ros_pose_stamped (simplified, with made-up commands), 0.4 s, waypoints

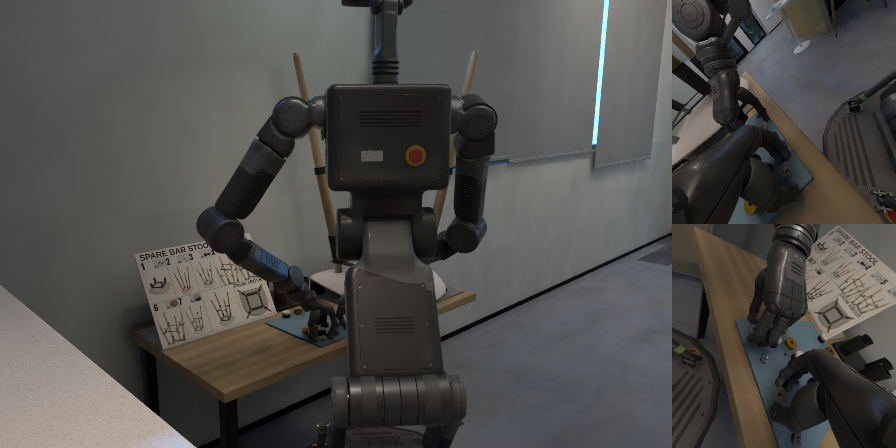R 294 56 573, 0 0 -100, 17 98 0, 24, tips 15 26 125, 24 64 125, 6 64 125, -10 40 66, -21 39 59. L 209 152 573, 0 0 -100, -50 86 0, 35, tips 15 -21 124, 24 -72 125, 6 -72 125, -10 -40 66, -21 -39 60. Base. Camera -1424 196 1266, 98 -5 -21, -5 -100 0
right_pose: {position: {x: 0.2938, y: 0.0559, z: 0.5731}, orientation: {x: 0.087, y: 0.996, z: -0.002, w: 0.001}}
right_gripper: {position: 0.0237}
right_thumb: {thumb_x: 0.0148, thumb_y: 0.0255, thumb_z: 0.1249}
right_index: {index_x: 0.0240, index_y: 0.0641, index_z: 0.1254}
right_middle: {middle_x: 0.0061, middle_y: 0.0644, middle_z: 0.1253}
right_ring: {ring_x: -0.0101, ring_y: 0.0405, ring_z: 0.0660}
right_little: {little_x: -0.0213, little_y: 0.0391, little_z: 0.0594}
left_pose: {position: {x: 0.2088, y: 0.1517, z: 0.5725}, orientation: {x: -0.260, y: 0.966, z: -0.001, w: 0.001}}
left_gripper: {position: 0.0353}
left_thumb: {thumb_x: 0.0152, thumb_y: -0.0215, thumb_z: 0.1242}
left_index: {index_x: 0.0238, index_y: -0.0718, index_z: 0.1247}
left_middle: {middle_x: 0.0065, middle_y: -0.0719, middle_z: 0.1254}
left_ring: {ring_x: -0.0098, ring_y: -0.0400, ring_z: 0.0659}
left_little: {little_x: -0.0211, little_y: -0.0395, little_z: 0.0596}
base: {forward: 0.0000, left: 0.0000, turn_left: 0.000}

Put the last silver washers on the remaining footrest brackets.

right_pose: {position: {x: 0.2943, y: 0.0575, z: 0.5718}, orientation: {x: 0.087, y: 0.996, z: 0.001, w: 0.003}}
right_gripper: {position: 0.0049}
right_thumb: {thumb_x: 0.0148, thumb_y: 0.0331, thumb_z: 0.1248}
right_index: {index_x: 0.0241, index_y: 0.0617, index_z: 0.1256}
right_middle: {middle_x: 0.0062, middle_y: 0.0628, middle_z: 0.1247}
right_ring: {ring_x: -0.0102, ring_y: 0.0406, ring_z: 0.0660}
right_little: {little_x: -0.0210, little_y: 0.0390, little_z: 0.0595}
left_pose: {position: {x: 0.2086, y: 0.1517, z: 0.5721}, orientation: {x: -0.260, y: 0.966, z: -0.001, w: 0.001}}
left_gripper: {position: 0.0357}
left_thumb: {thumb_x: 0.0156, thumb_y: -0.0217, thumb_z: 0.1243}
left_index: {index_x: 0.0238, index_y: -0.0718, index_z: 0.1257}
left_middle: {middle_x: 0.0065, middle_y: -0.0715, middle_z: 0.1255}
left_ring: {ring_x: -0.0099, ring_y: -0.0399, ring_z: 0.0658}
left_little: {little_x: -0.0213, little_y: -0.0395, little_z: 0.0594}
base: {forward: 0.0000, left: 0.0001, turn_left: 0.000}
